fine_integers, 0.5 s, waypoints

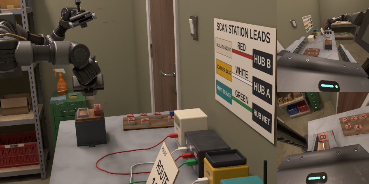R 365 -426 192, 17 81 -56, 98 -20 0, 31. L 464 94 432, -7 -99 -9, -95 9 -30, 110. Base. Camera 72 -1983 559, 29 93 -23, 95 -31 -6
36491,-42601,19154,-18196,-14827,-9699,3098,46449,9359,43200,10347,-15313,13331,11000,0,0,0

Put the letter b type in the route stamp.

33346,-43121,16992,-18068,-14878,-9607,11,46515,9382,43171,10358,-15311,13332,11000,20,1,0
